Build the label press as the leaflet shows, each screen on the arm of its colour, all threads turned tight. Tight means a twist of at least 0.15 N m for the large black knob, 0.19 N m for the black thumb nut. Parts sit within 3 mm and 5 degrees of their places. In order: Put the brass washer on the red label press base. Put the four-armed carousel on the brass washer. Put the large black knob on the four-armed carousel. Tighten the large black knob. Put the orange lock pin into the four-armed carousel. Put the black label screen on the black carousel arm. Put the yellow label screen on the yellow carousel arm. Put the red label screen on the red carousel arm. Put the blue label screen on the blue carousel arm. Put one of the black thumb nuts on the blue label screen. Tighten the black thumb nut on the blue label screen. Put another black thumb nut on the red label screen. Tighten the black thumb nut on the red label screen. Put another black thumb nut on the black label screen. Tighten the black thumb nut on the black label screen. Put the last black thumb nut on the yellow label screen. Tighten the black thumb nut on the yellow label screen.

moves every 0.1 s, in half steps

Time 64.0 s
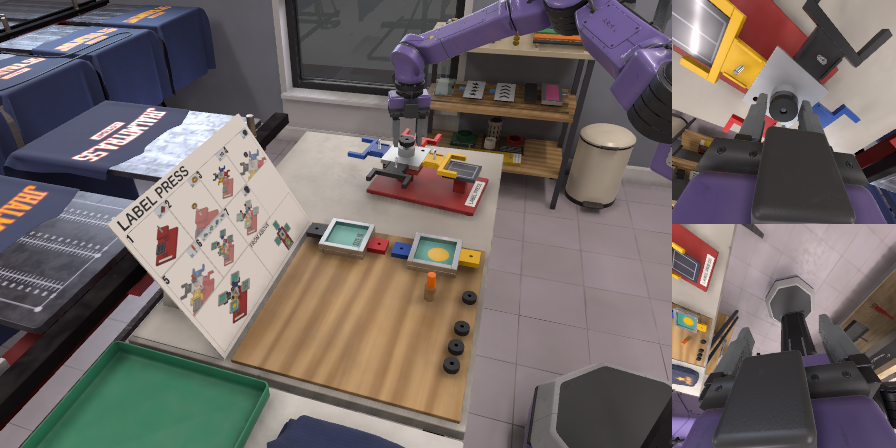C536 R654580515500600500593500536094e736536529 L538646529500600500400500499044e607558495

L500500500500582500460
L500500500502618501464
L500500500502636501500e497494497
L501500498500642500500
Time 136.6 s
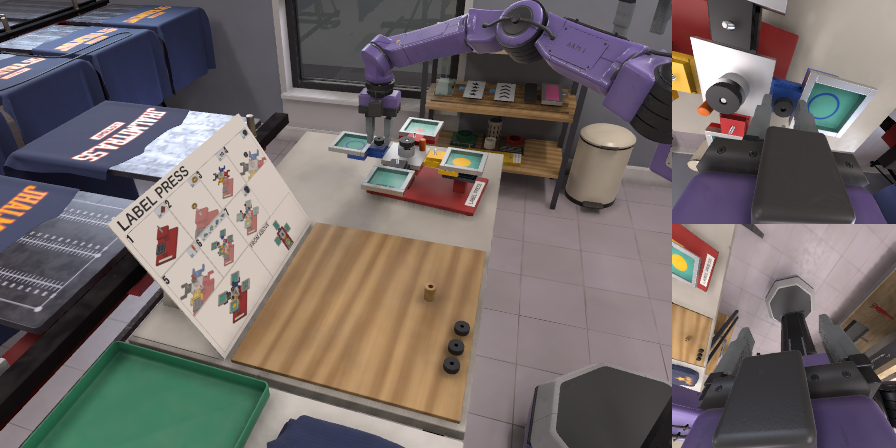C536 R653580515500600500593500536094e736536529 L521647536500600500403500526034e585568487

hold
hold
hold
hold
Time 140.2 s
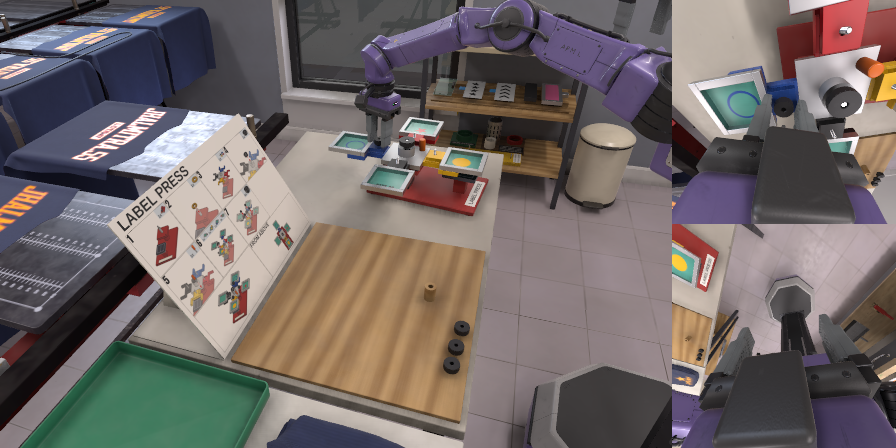C536 R654580515500600500593500536094e736536529 L521648536500600500579500439034e581565484

L500500500500352500500
L500500500500352500500
L500500500500352500500e511508509
L500500500500352500500
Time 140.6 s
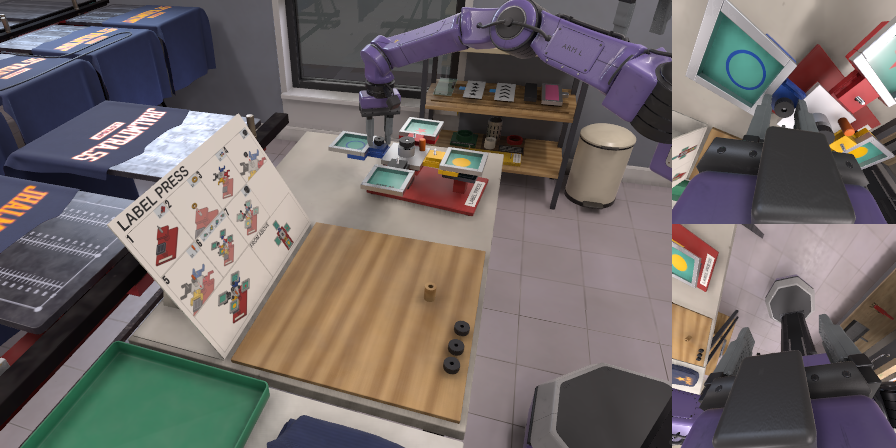C536 R653580515500600500593500536094e736536529 L521648536500600500598500522034e582566485

L501500498500350500500
L500498500501350498500
L502500501501352498500
L500500500500352500500e508508507
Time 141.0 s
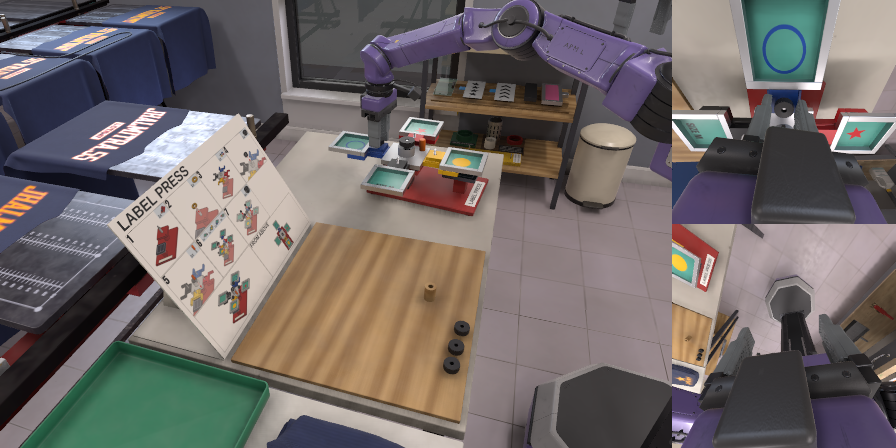C536 R653580515500600500593500536094e736536529 L521648536500600500545500589034e583567486

L500500500500352500500
L500500500500352500500
L500498500500352500500
L500500500500352500500
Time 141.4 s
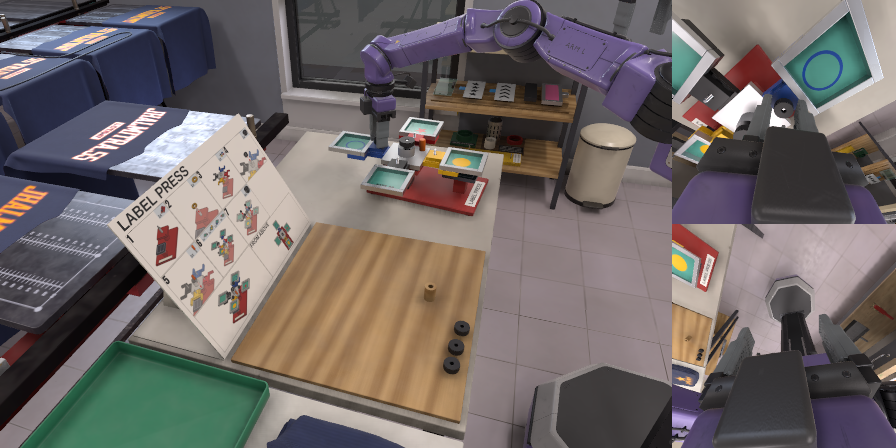C536 R654580515500600500593500536094e736536529 L521648536500600500460500591034e585568487

L500500500500350500500e510508506
L500500500500354500500
L500500500500372500500
L500500500500404500500
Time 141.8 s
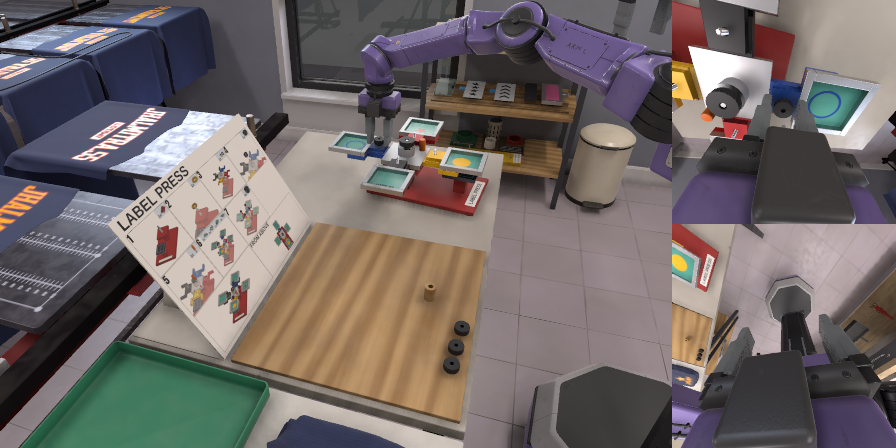C536 R654580515500600500593500536094e736536529 L521648536500600500405500532034e586569488

L500500500500466500500
L500498500500528500466
L500498500500586500500
L500498500502622501500
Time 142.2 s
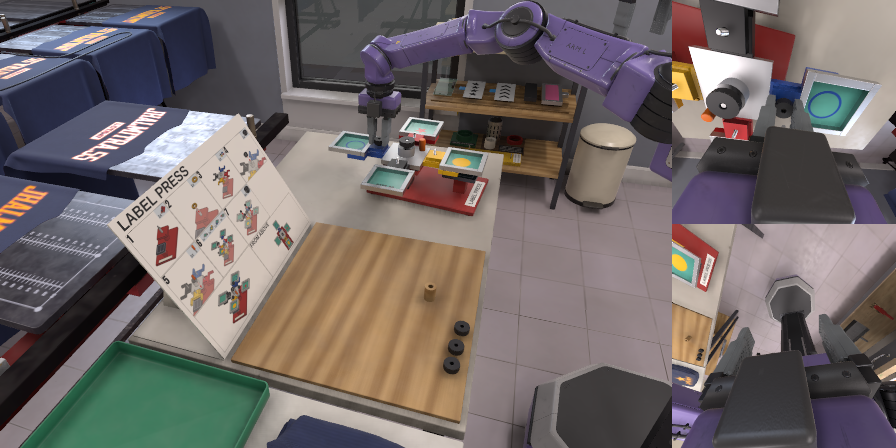C536 R654580515500600500593500536094e736536529 L521648536500600500412500548024e585569488

L500498500500640500500e497496497
L500498500500648500500
L500500500500648500500
L500498500500648500500
